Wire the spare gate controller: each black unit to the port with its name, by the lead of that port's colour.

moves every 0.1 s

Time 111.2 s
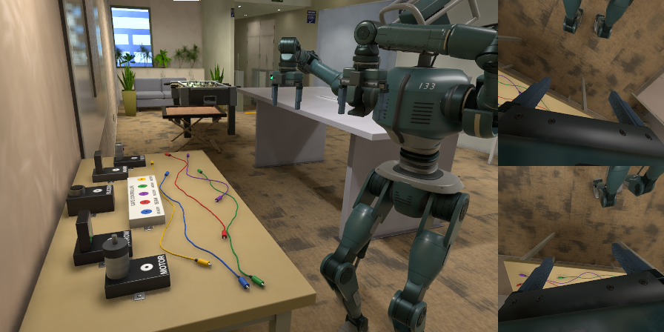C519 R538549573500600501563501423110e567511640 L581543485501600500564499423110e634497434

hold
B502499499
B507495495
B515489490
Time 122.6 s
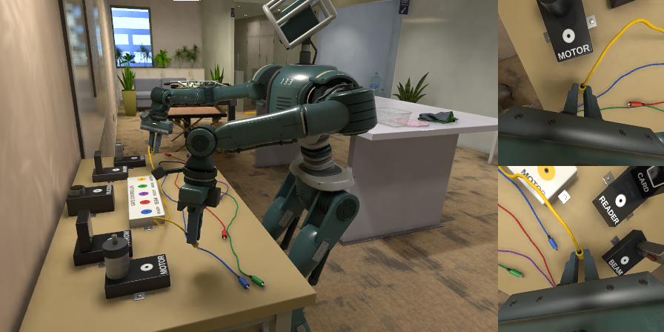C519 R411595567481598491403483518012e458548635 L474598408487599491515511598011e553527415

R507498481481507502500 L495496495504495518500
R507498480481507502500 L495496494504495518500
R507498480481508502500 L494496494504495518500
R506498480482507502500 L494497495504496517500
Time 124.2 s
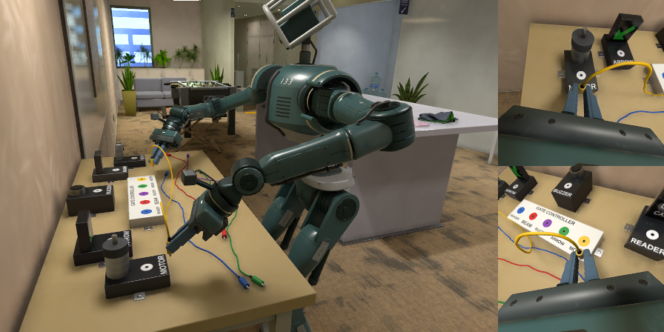C519 R416597539463570439414500551012e466563641 L463597401429571495494500600012e572535414

hold
hold
R496501496 L495500500
R492501492500500499500 L489500500500500501500
R488502488 L483502499
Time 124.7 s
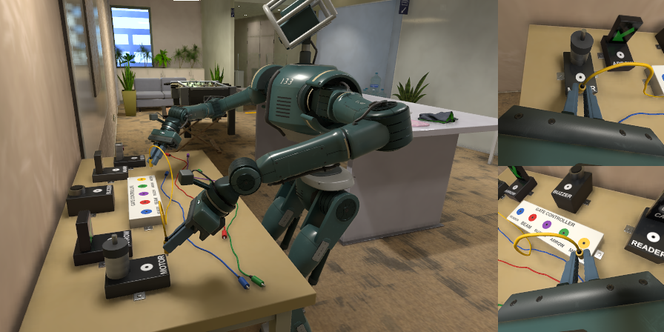C519 R415597537464570439414500551012e465563639 L461597401429570495494500600012e570535414

R487503486 L481504498
R487506486501500500500e495503491 L481506498e478497500
R489508488e492501486 L484508499
R492508491 L489508499
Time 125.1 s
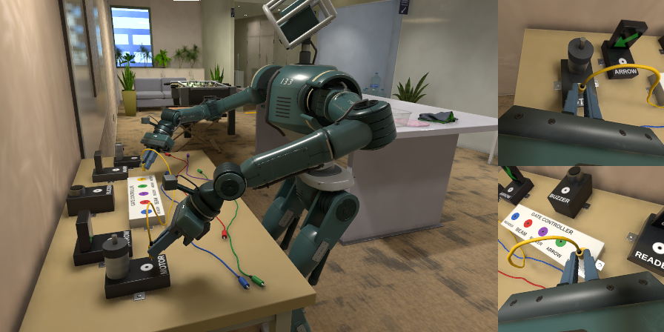C519 R410600531464571439414500551012e462564632 L453599400429570495494500600012e561534414

R496508494 L494509500
R498507497 L496507500
R499507498 L497506500
R499506498 L498506500
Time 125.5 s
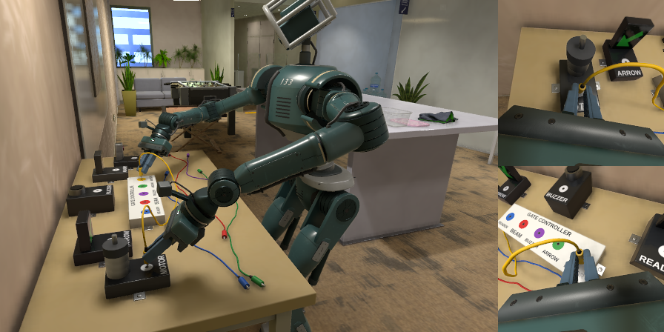C519 R408603530464571439414500551012e461566630 L451603400429570495494500600012e558535414

R499506498 L499506500
R498506500 L500507499
R498507502501500499500 L501509498501500498500
R500508502 L503510499
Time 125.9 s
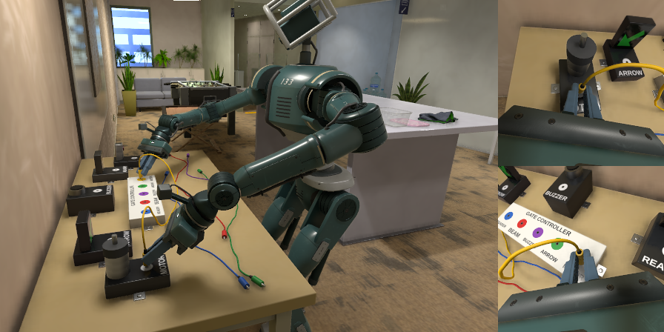C519 R408604529465571439414501551012e461566629 L451604400428570496494500600012e557536414

R502510503 L504513501
R503513501 L503515502500500497500
R502515499503500497500 L502517502500500495500
R500518499504500496500 L501520501501500494500
